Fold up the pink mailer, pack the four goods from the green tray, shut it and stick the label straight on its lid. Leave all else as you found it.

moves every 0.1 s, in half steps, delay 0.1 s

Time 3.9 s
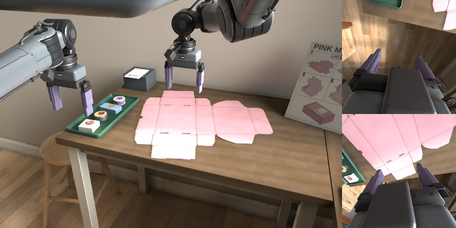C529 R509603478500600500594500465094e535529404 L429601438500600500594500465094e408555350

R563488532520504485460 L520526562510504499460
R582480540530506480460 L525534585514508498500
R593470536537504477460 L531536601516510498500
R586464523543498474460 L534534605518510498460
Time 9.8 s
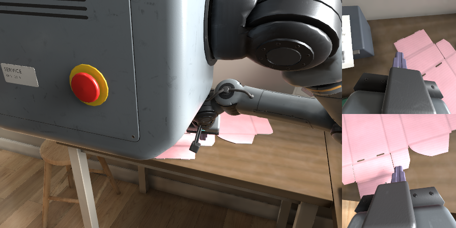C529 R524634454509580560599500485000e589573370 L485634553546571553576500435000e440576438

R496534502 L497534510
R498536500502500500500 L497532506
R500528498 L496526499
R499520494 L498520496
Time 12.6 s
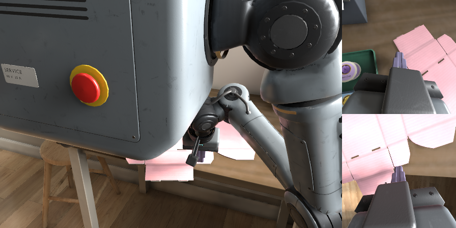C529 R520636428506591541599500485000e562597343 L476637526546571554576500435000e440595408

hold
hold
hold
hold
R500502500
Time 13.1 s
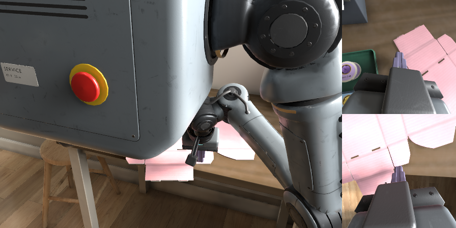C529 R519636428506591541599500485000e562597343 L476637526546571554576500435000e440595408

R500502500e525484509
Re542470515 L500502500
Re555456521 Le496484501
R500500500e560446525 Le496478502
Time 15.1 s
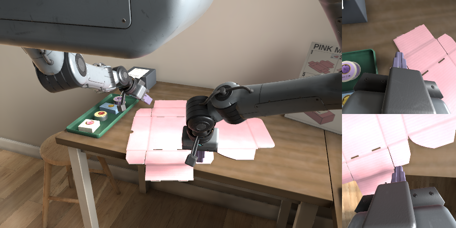C529 R519637429506591541599500485000e584549361 L475637526546571554576500435000e434561416

hold
hold
hold
hold
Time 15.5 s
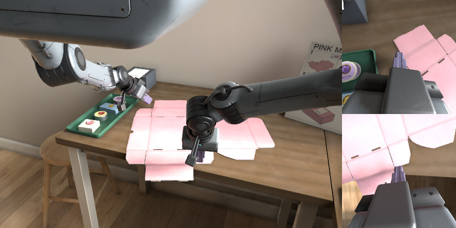C529 R519637428506591541599500485000e584547361 L475637526546571554576500435000e434559417

R504516503 L504510503
R507530507 L507522505498502500500
R505528505 L504520503
R500516502 L500512500500500500500
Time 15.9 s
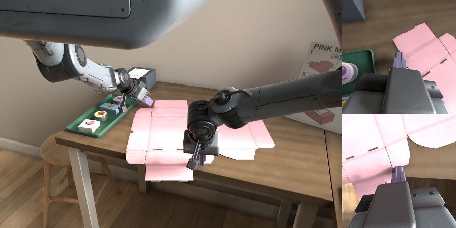C529 R520641429506591541599500485000e583548362 L476640527546571553575500434000e434557421

R499508496 L499508496
hold
hold
hold
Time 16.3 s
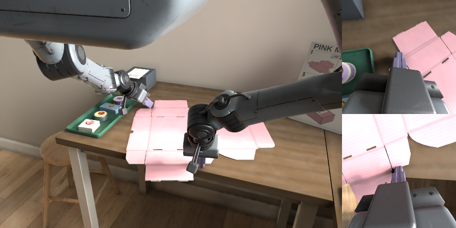C529 R520642429506591541599500485000e582548362 L476641526546571553576500435000e434556422

R491500505 L509500495
R482500504 L514500484
R485502480494494501500 L501500464
R491506449488488502500e510496485 L484500440
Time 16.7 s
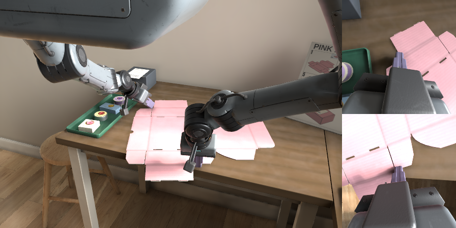C529 R518642429506591541599500486000e581549363 L478641524546571553576500435000e435557420

R494512426486484502500e518492480 L474504425
R493516416486482502500e519494475 L472502425
R494514420490482501500e519492477 L470504425
R494510426496482501500 L472504423
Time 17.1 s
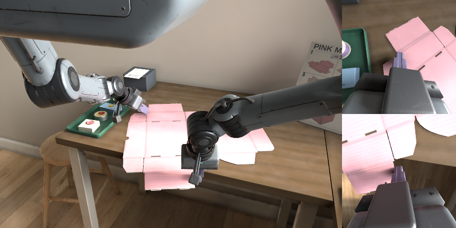C529 R517645413500595532600500498000e584548359 L472641509546571553576500435000e434565401

R494504434500482500500 L472504423
R492502437500484500500 L472504423
R494500440500486500500 L473504429e479506430
R495500446500490500500 L478504436e474504439
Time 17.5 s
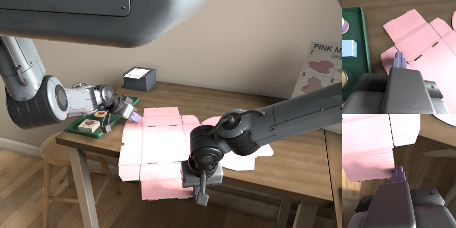C529 R515646399496595531599500511000e588546355 L466641493546571554576500435000e432567384

R495500462500494500500 L481504450
R499498474500496500500 L488502467
R506484485 L486486488
R515468490e522478495 L487470496500502500540
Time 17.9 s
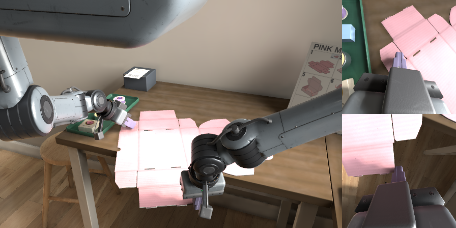C529 R515645391495595531599500516000e590544353 L463640484546571553576500434000e428568373

R514450498502502504500e529472492 L509466477502518498540
R511442505505508509540e532468482 L537472447503534494540
R520464512513524521540e532470470 L554488420503548492540
R533492520522536533540 L565500409505556491540
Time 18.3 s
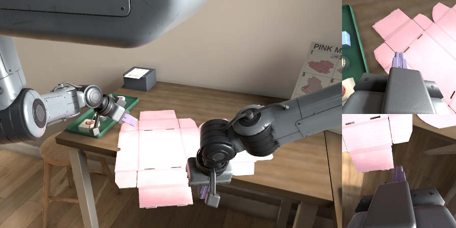C529 R518635391491594534599505511000e596538350 L467634476557569545563499422007e426568370

R542506527527542539540 L565504407505556491540
R546508526529544541540 L559504412505554489540
R546508526531544540540 L544504436503542492533
R546508526531544540535 L527502460501526496500
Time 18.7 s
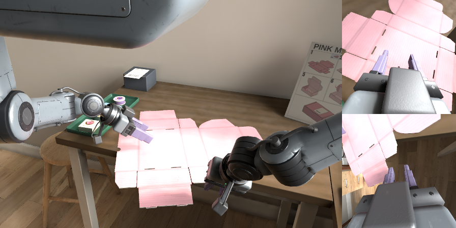C529 R527636396480580556592534483036e601535340 L480634457575563521528500404065e420568371

R546508524529544539500e485518474 L514500480502512498500
R543506521525540535500 L503500494500504498500
R530504516519528526500
R517504510512518517500
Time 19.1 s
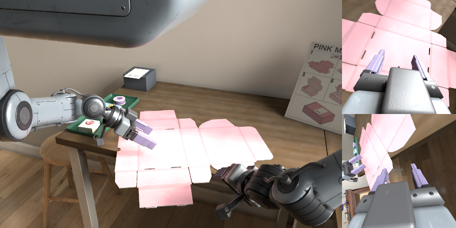C529 R536637401481562577571562467064e598538333 L483635453577562515520500402076e418568372

R509502505507508507500
R504500501502502502500
hold
R500500500
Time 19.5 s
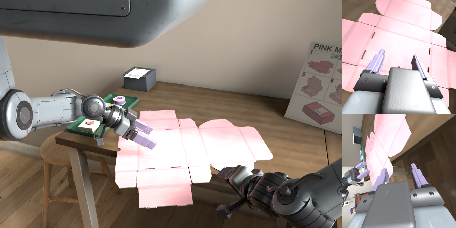C529 R538637402482557580566567466064e596540332 L483635453577562515520500402076e418568373

R498500500500500498460 L498500502500500500460
R494500501497496494460 L496500515498496502460
R488500502493490489460 L490500530497488506460
R478498503483480480500 L481500557493478511460e517500510
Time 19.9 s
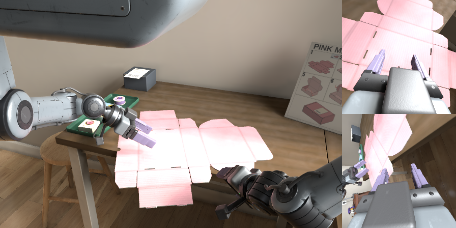C529 R537637402482559579569565467064e596540332 L482635455576563517522499402067e418569374

R468498502476470471460 L472502578490470515460e523502521
R463496507471464465460 L466502593490466519460e520500530
R456498506469462462469 L461502600489462522463
R456498504469460462500 L461504600489460522500
